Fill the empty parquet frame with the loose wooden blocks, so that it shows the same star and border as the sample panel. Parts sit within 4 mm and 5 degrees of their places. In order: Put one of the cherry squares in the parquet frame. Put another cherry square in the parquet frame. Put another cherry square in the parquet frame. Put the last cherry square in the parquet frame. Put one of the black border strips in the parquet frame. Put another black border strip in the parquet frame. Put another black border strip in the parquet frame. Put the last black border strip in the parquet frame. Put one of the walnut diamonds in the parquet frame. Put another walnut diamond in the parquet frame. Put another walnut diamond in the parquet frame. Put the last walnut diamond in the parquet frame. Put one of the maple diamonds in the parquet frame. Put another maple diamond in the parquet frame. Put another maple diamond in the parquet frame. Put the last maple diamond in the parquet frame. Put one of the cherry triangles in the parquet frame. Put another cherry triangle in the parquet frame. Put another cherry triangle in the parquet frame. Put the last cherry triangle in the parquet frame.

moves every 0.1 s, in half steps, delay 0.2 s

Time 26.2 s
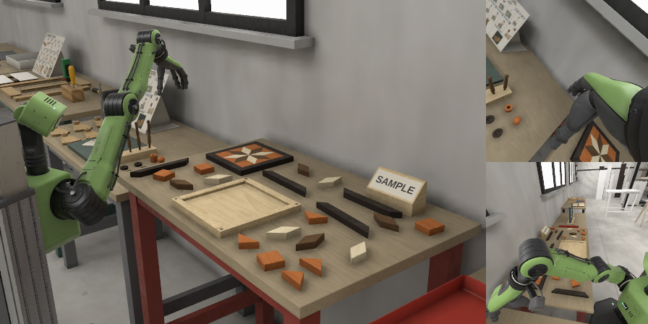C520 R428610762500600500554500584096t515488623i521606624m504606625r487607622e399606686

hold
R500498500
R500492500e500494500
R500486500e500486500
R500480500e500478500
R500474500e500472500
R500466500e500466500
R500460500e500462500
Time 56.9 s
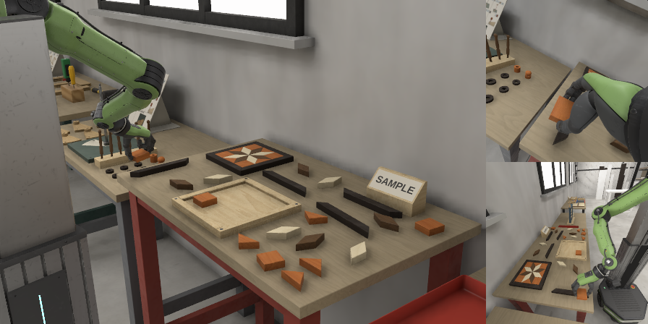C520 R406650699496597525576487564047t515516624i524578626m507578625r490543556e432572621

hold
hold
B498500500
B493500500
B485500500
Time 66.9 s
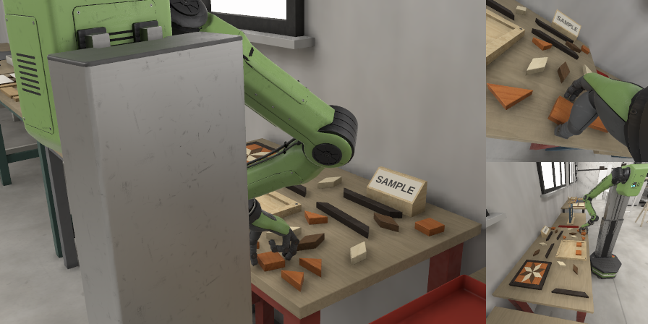C520 R511663542499600504594500533066t515506624i524587626m507588626r490540566e537575494

Rt500509500i500493500m499491500
Rt500512500i500489500m499488500
R500500500t500512500i500490500m500488500
Rt500502500i500500499m500498500
Rt500506499i500500499m500498498r500500499
Rt501511498i500497499m500496498r500500497
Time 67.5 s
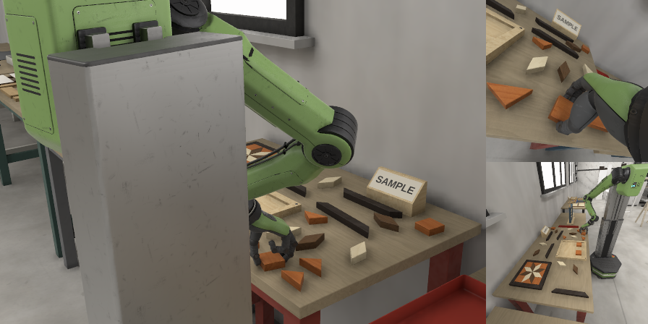C520 R511663541499600504594500533048t515514625i524578626m506578626r490540566e537575494

hold
Rt501511499i499494500m500493499r500500497
Rm500492499r500500497
hold
Rt500511499m500493499r500500497
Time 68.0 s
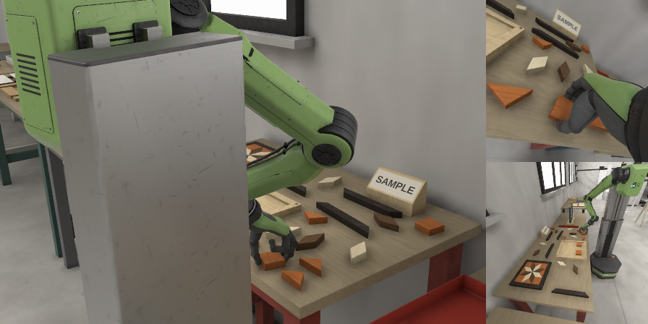C520 R511663542499600504594500533047t515516624i523578625m506578625r490540562e537575494

R500492500
R500478500504500497500r500501497
R497460507505498495500
R492442522504494489500
R484440546505490485500t500512498i500495499r500501499
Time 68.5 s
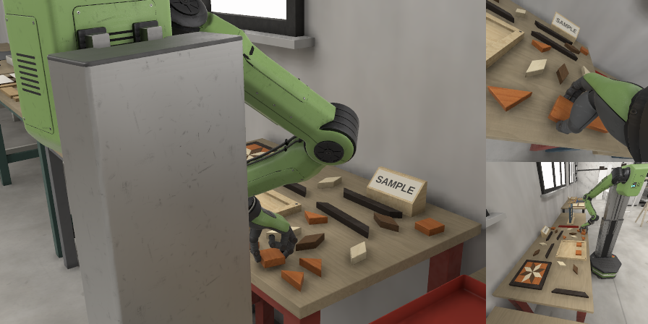C520 R511658542500600507594498534047t515516625i523578625m506578625r490541558e539573495

R479450573505488485500
R476464590503490485500
R478476598504492487500r500501499
R478484600502494491500
R480488599501494494500
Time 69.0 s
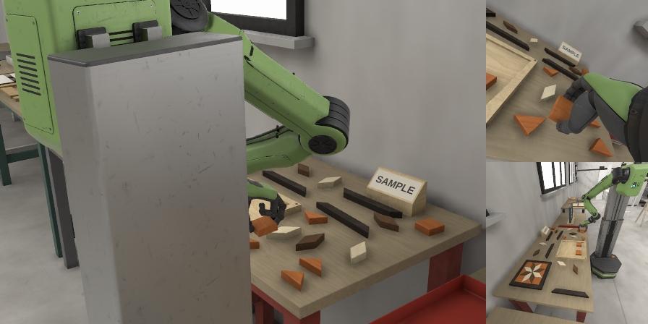C520 R506647562512599511589484542047t515516624i524578625m506578625r490542556e534575508

R480488601501494494500
R482490601499494496500
R482490601
R484490601498496500500
R487490602496494501500
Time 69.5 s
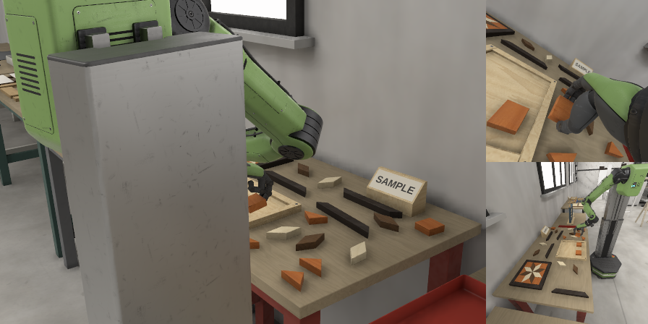C520 R500644589516598511587481546047t515516624i524578625m506578625r490543556e521581522

R489488602496494503500
R489486602497496505500
R488482600495496507500
R488478600495494507500
R488474598496494509500
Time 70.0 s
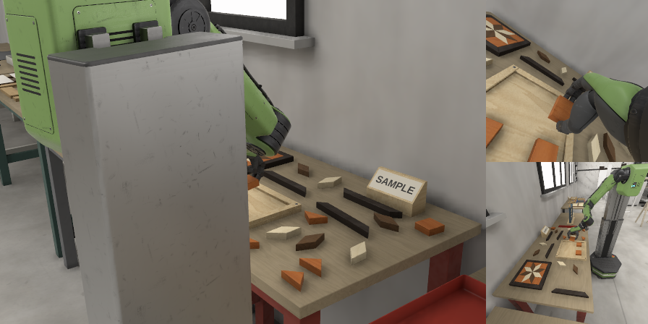C520 R496641616513599506585485550047t515516624i524578625m506578625r490543556e505583537

R489472594496494511500
R492470587498492513500
R495472568500492510500
R496478545501494508500
R499486525
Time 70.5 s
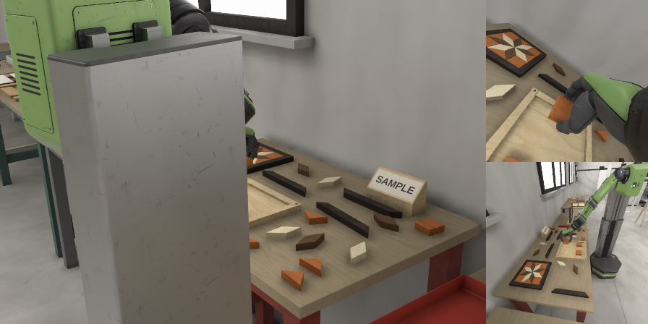C520 R493634640503600503583496556047t515516624i524578625m506578625r490543556e488574553

R500492510502498502500
hold
hold
hold
R500504500
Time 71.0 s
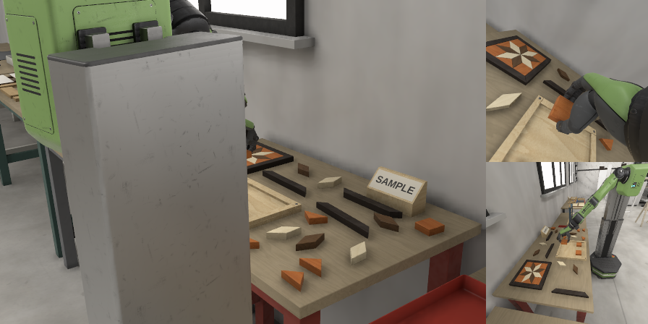C520 R493632644501600504582497557047t515516624i524578625m506578625r490543556e486572555

R500516500e498516500
R498534498e498534500
R498548500e498544500
R498554502e496544501
R500550500e498544500
R500546500e500544500
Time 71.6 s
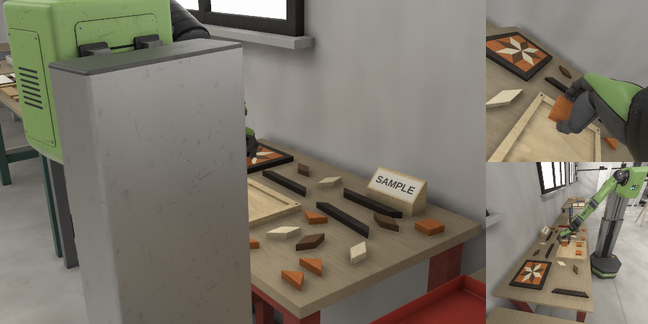C520 R493641643501600504582497558047t515516624i524578625m506578625r490543556e486580555

R500540500e500544500
R498530500e502542502
R500514500
R500502500
hold
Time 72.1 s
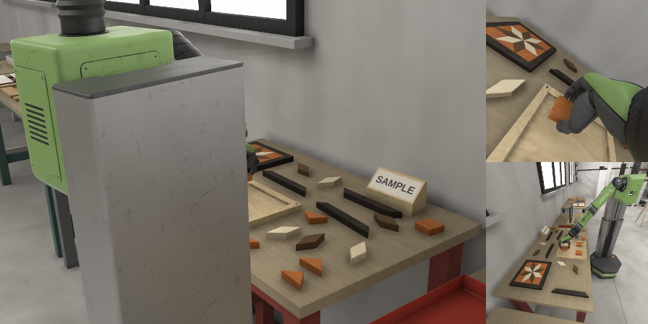C520 R492652644501600504582497557047t515516624i524578625m506578625r490543556e486591555

hold
hold
R500506500500502502500
R500510500498502502500
R500510500
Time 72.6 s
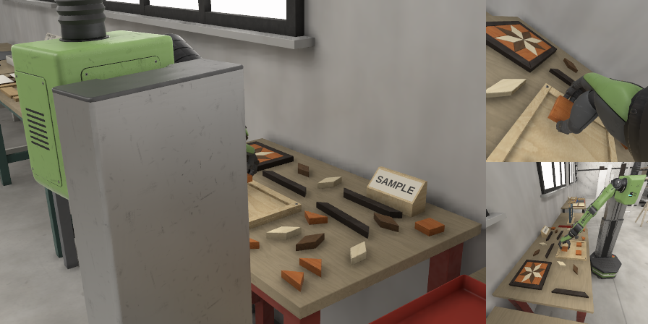C520 R493651644501600504582497557047t515516624i524578625m506578625r490543556e486591555

R500508500
R500504500500502502500
hold
R500500498500500500500
hold
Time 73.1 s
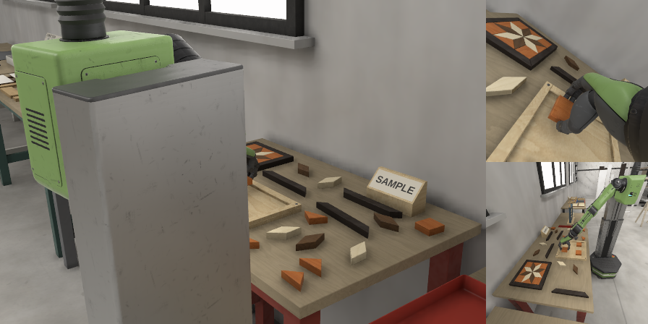C520 R493654644499600503583499556047t515516624i524578625m506578625r490543556e484590556

hold
R500508500
R500518500500500502500
R500522500501500504500
R500524500503500504500
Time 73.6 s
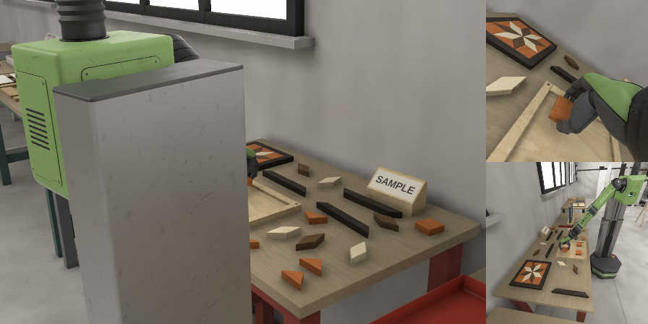C520 R493655643499600503583499556047t515516624i524578625m506578625r490543556e484590556

R500520500
R500516500500500502500
R500508500500500502500
hold
Rt502512499m499494499
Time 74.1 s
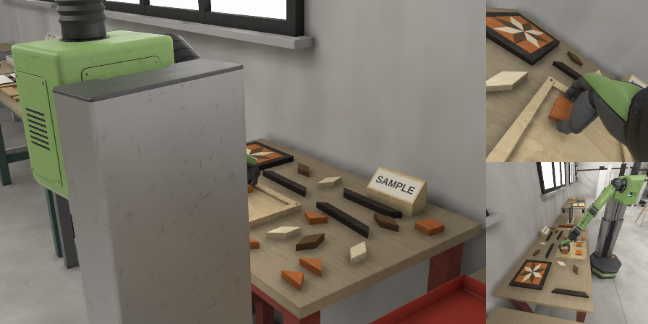C520 R493660644496600504582501557047t515516624i524578625m506578625r490543556e482590556

hold
Rt501509499i500497500m499495499
Rt500503500i500499500m500498500
Rt499499500i500501500m501501500
Rt499498500i500502500m501502500
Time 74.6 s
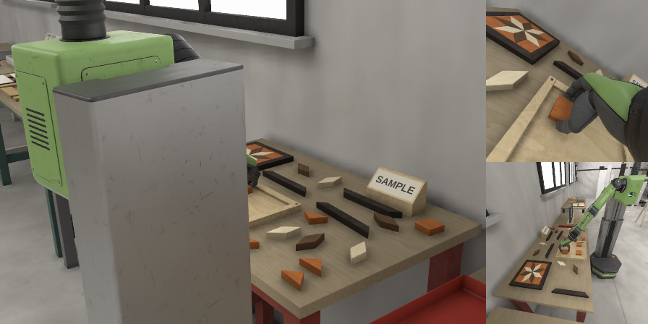C520 R493660644496600504582501557048t516515625i524579625m506578626r490543556e482590556

Rt499497500i500503500m500504500
Rt500496500i500504500m500504500
Rt500496500m500504500r500498504
Rr500497506
Ri500501500r500497507
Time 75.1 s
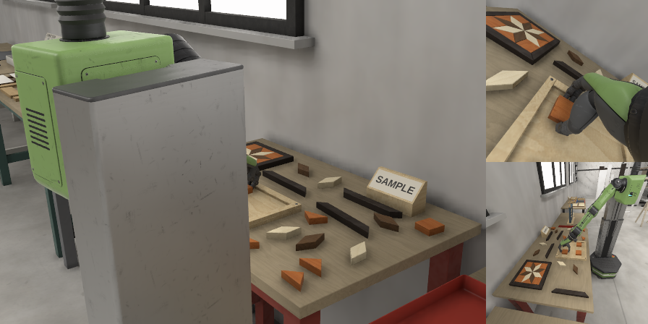C520 R493660644496600504582501557057t515511625i524583625m506583626r490542556e482590556

Rr500499506
hold
Rr500501503
hold
hold
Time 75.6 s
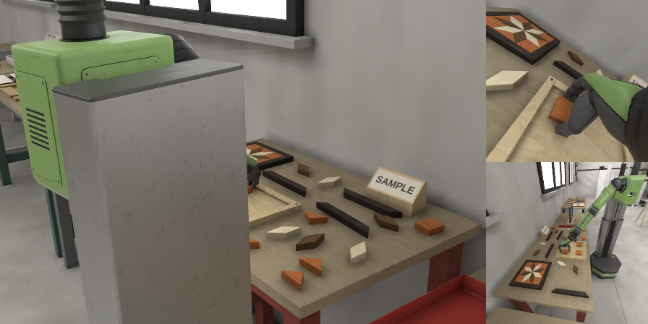C520 R493660644496600504582501557059t515509625i524584625m506584626r490540566e482590556

R500486500500500498500
R498472500499498494500
R492462501497492493500
R480458504494484491500t500497500i500504500m500503500
R467462506494474491500
R456472504494468491500i500503500
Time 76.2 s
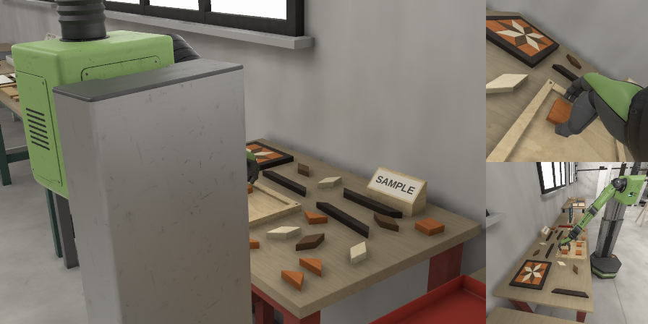C520 R492654644500600502580499560059t515509625i524584625m506584626r490540566e484590555

R450480503494466491500
R445484502495466493500
R443484501495466493500
R443484501494464491500
R445484500494464491500
